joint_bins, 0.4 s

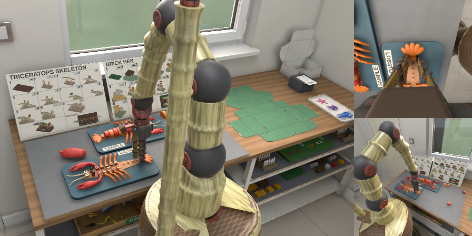R joints 14 7 46 107 0 20 89, 434 -101 55, 0 0 -100, -97 23 0, 29. Torso joints 212. Base. Camera -407 604 1000, 56 -61 -56, -69 -72 9

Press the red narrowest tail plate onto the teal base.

128 119 123 133 128 137 128 57 128 128 128 128
